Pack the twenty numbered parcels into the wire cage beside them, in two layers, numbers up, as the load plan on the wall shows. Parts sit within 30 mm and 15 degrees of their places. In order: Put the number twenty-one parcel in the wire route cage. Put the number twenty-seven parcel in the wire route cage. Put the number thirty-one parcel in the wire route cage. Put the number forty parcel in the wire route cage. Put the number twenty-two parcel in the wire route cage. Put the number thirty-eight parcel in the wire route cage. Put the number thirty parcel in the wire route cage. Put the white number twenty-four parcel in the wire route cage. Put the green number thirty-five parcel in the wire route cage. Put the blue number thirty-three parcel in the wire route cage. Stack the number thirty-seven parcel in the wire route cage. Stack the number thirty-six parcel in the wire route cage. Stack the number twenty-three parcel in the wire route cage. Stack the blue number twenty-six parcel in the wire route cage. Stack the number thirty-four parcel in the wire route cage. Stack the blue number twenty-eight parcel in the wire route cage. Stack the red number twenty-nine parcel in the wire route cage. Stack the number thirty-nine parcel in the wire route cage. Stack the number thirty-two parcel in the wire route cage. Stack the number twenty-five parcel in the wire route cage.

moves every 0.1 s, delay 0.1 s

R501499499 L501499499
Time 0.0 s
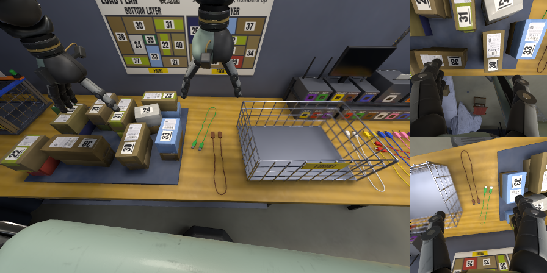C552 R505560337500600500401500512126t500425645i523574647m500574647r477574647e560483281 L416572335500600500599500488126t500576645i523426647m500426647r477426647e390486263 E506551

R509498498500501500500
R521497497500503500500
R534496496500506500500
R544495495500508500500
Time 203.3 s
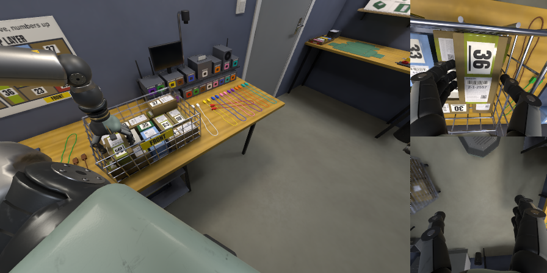C549 R614555276499600500447499585126t500425645i523574647m500574647r477574647e610486201 L410619341490599493420488441082t500551645i523451647m500451647r477451647e380513293 E529549

R501500499 L497493497489500514500e530486539
L498494496489500514500e535484538
L498494496490500514500e541482537
L498495496490500514500e546482535
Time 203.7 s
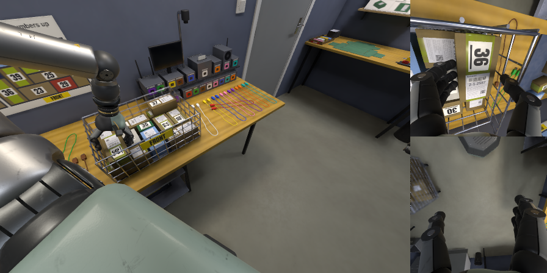C549 R614555276499600500447499584126t500425645i523574647m500574647r477574647e610486201 L408616340469592477426462445082t500551645i523451647m500451646r477451647e395505308 E529549

L497496496490500513500e550484534
L498497497491500512500e548489530
L499498498495500508500
L499499498498500502500
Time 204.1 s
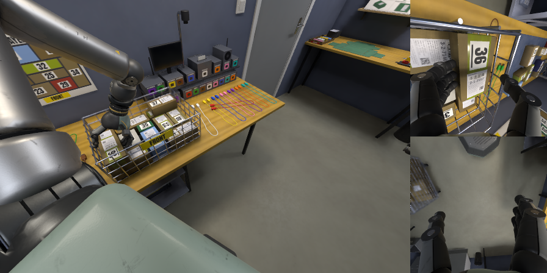C549 R613555276499600500447499585126t500425645i523574647m500574647r477574647e609486201 L407615339454582467434443451082t500551645i523451647m500451646r477451647e413501320 E529549

hold
hold
hold
hold
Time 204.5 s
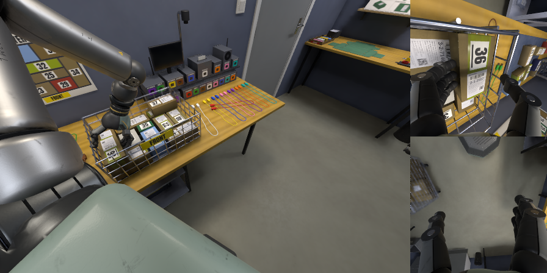C549 R613555276499600501447499584126t500425645i523574647m500574647r477574647e610486201 L407615339454582466434443451082t500551645i523451647m500451646r477451647e413501320 E529549

L501499500
L501500500
hold
hold
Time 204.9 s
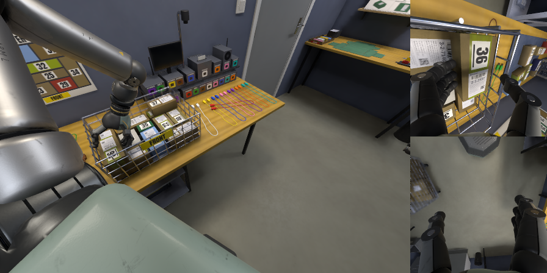C549 R613555276499600500447499584126t500425645i523574647m500574647r477574647e610486201 L407615339454582466434443451082t500551645i523451647m500451646r477451647e414501320 E529549

hold
L502495501t500501500i500498500m500499500r500498500
L505491503t500502500m500498500
L506485503
L504479502
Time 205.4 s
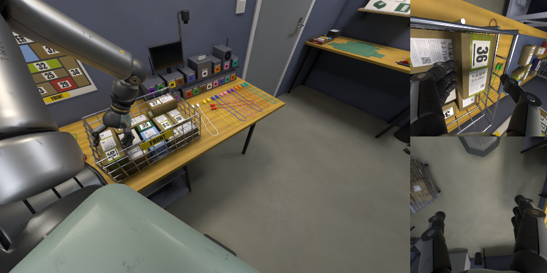C549 R613555276499600500447499584126t500425645i523574647m500574647r477574647e610486201 L409613340454582466434443451084t500552645i523450647m500450647r477450647e415499319 E529549

L496471502
L485466502501500499500
L468471504503499497500e489485476
L453480504503499496500
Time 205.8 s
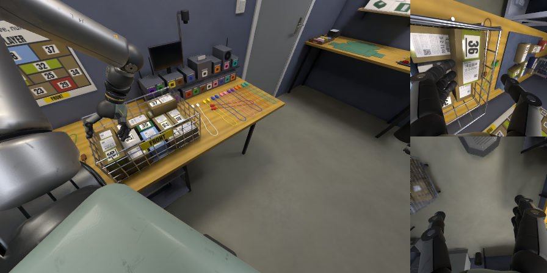C549 R613555276499600500447499584126t500425645i523574647m500574647r477574647e609486201 L405600342455583467433445451085t500552645i523449647m500449646r477449647e412492311 E529549

L446490502504499495500
L445496498504499495500
L444498494504499495500
L445499490505499495500
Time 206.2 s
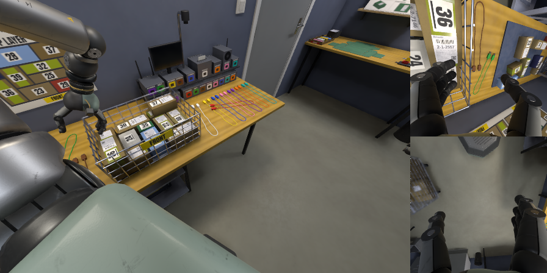C549 R614555276499600500447499585126t500425645i523574647m500574647r477574647e610486201 L382597343463588471430453446085t500552645i523449647m500449646r477449647e401493299 E529549

L447499485505499496500e482501474
L448498481504499496500e486500474
L449497478504499496500e486501474
L451498475505499495500e486502474
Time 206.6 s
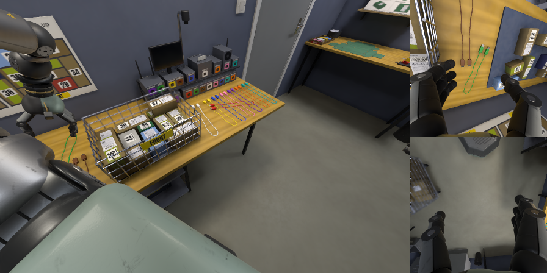C549 R614555276499600500447499584126t500425645i523574647m500574647r477574647e610486201 L358597337471593476427463442085t500552645i523449647m500449646r477449647e393494288 E529549

L452499471505499495500
L454500468504499496500
L456500466504499496500
L459501464504500496500
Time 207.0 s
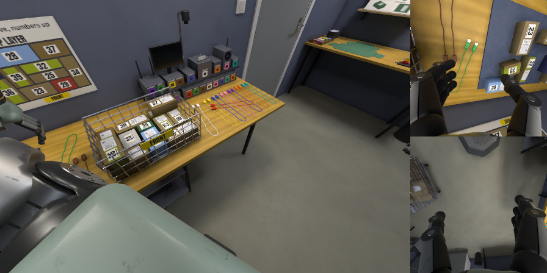C549 R614555276499600500447499585126t500425645i523574647m500574647r477574647e610486201 L337597324479596482426472439085t500552645i523449647m500449646r477449647e387496277 E529549

L461503462504500496500
L463506460504499496500
L464508457504499496500
L467510457503499497500
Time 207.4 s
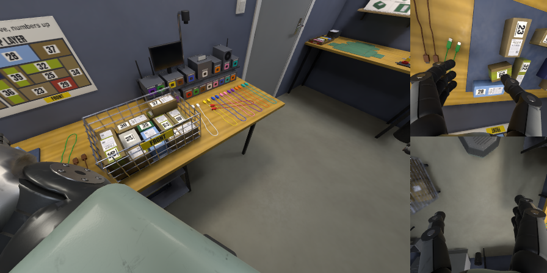C549 R614555276499600500447499585126t500425645i523574647m500574647r477574647e610486201 L320600308486598488425482437086t500552645i523449647m500449646r477449647e382500267 E529549

L470512456503499497500
L472515455504499496500
L475518455504499496500
L477522455504499497500
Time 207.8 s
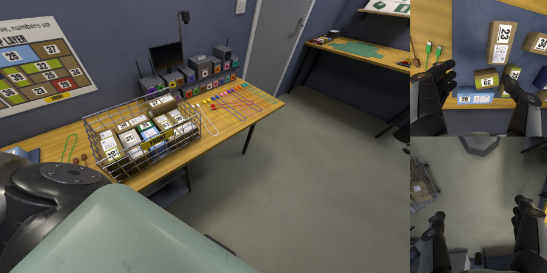C549 R614555276499600500447499584126t500425645i523574647m500574647r477574647e610486202 L307606289492600493425490435086t500552645i523449647m500449646r477449647e377507260 E529549

L481527459503499497500
L485529466503499496500
L491528478503499497500
L496523488502499499500
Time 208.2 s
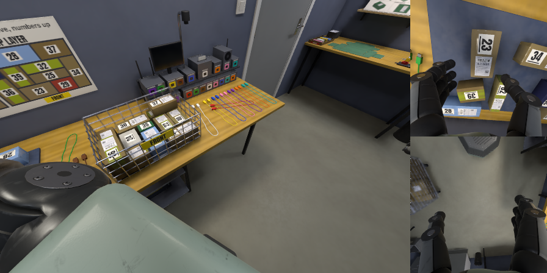C549 R614555276499600500447499585126t500425645i523574647m500574647r477574647e610486202 L299618274499600499425498433086t500553645i523449647m500449646r477449647e372518255 E529549

L499512495501500500500
L500502498
L501499499500500500500
hold
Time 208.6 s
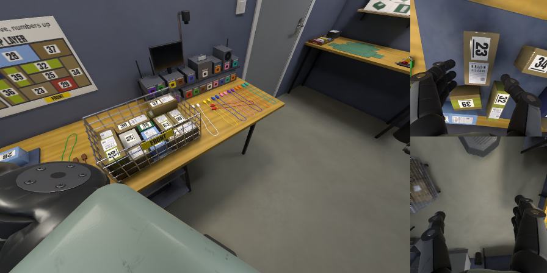C549 R614555276499600500447499585126t500425645i523574647m500574647r477574647e610486202 L298623272500600500425500433086t500553645i523449647m500449646r477449647e371521254 E529549

L501501499
L502511498
L503523497
L502529497
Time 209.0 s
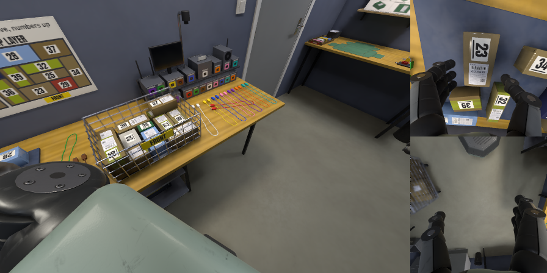C549 R614555276499600500447499584126t500425645i523574647m500574647r477574647e610486202 L298627271500600500426500433086t500553645i523449647m500449646r477449647e370523254 E529549

L502530498
L501524499500500500500
L501517499
L501508499
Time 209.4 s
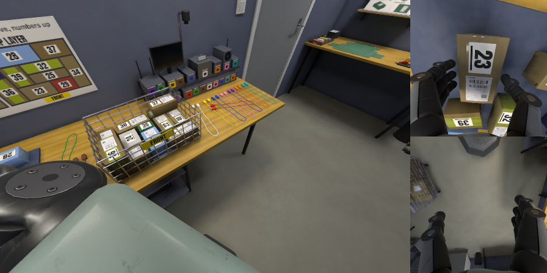C549 R614555276499600500447499584126t500425645i523574647m500574647r477574647e611486202 L299639271500600500425500433086t500553645i523449647m500449646r477449647e368530254 E529549

hold
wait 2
Lt500497500i500502500m500502500r500502500
Lt500494500i500505500m500506500r500505500
Li500509500m500509500r500509500
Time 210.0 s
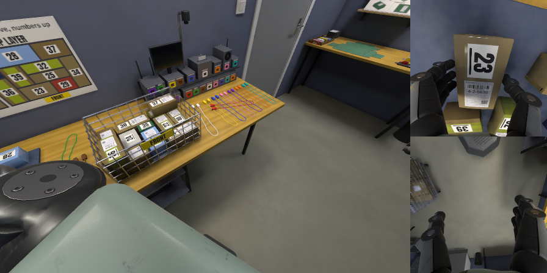C549 R614555276499600500447499585126t500425645i523574647m500574647r477574647e610486202 L299640271500600500425500433084t500552645i523450647m500450646r477450647e367531254 E529549

Li500505500m500505500r500505500
Lt500501500i500505500m500505500r500505500
Lt500499500i500501500m500501500r500501500
Lt500493500i500503500m500504500r500504500
L500499499t500486500i500505500m500506500r500505500
L500497499t500485500i500506500r500506500
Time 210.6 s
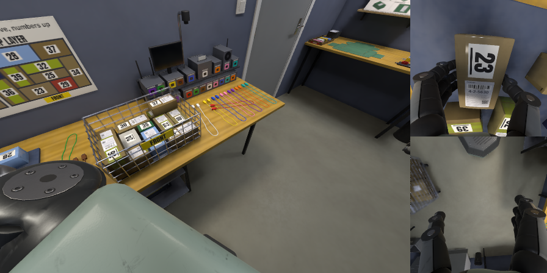C549 R614555276499600500447499584126t500425645i523574647m500574647r477574647e610486202 L299640271500600500425500433074t500548645i523456647m500456647r477456647e367531254 E529549

L501486501500501500500t500485499i500509500m500509500r500509500
L501472503500502500500i500510500m500510500r500510500
L504461510500504500500
L507456520500507500500
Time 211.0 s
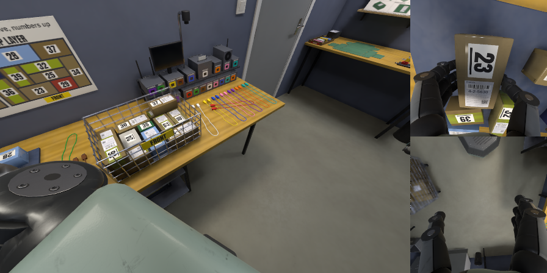C549 R614555276499600500447499584126t500425645i523574647m500574647r477574647e611486202 L300630273500600500423500436072t500547645i523457647m500457647r477457647e370524255 E529549

L509459530500510500500t500485498i500508499r500508499
L511465536500511500500
L514469539500511499500
L516472540500511499500
